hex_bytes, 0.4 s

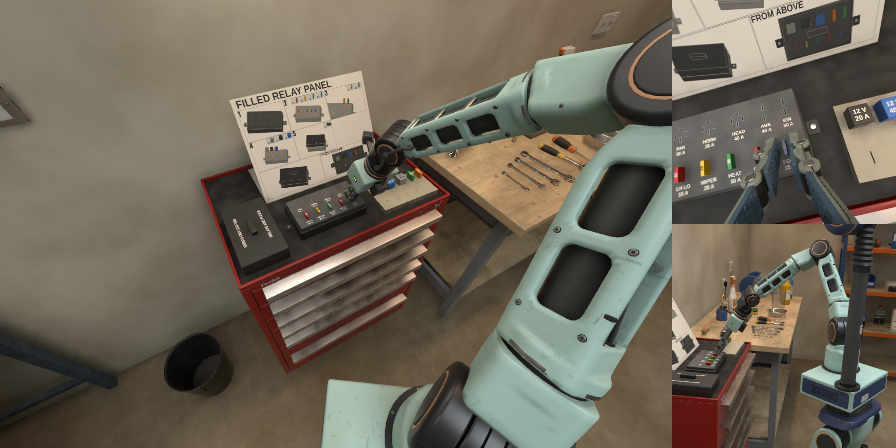R 48 537 576, -24 87 43, 88 0 48, 14. Camera 608, 0 76 65, 100 0 0

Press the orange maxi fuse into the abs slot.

81A8027DA800800800E60
